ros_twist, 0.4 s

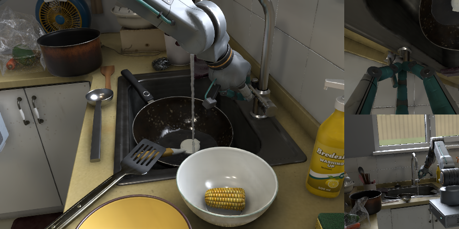R 75 -734 253, 32 -52 -79, 94 26 21, 0, tips 0 -7 146, 8 4 147, -5 5 147. Camera -571 -484 612, 85 -9 -52, -13 -99 -5

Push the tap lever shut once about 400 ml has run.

twist: {linear: {x: 0.001, y: -0.012, z: 0.009}, angular: {x: 0.00, y: 0.00, z: 0.00}}
gripper: {position: 0.000}
thumb: {thumb_x: 0.000, thumb_y: 0.000, thumb_z: 0.000}
index: {index_x: 0.000, index_y: 0.000, index_z: 0.000}
middle: {middle_x: 0.000, middle_y: 0.000, middle_z: 0.000}
